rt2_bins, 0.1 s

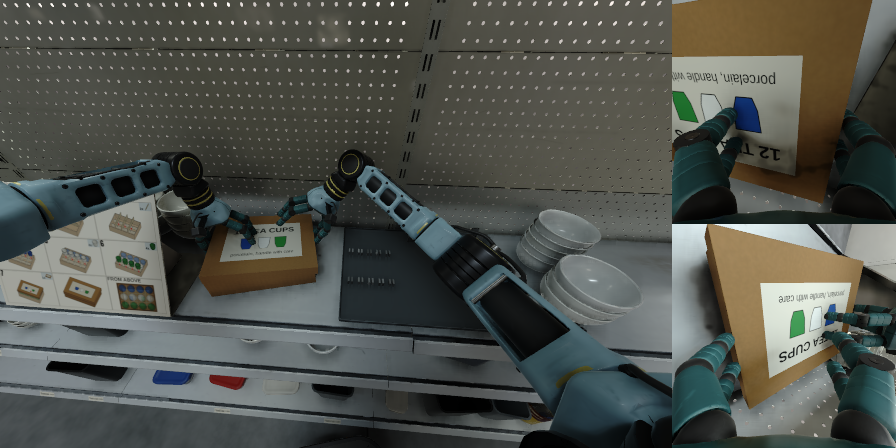R 591 18 110, 0 66 -75, 0 75 66, 101, tips 18 -59 131, 19 58 131, -19 58 131, -19 -59 131. L 589 204 85, 1 -18 -98, -1 98 -18, 102, tips 19 61 130, 19 -57 131, -19 -57 131, -19 62 130. Base. Head -8 42. Camera 137 -12 523, 73 -11 -67, -15 -99 0

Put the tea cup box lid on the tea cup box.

0 128 128 128 128 128 128 56 128 128 128 128 128 128 128 128 128 128 128 128 128 129 129 128 128 128 60 128 128 128 128 128 128 128 127 128 128 129 128 128 128 128 128 128
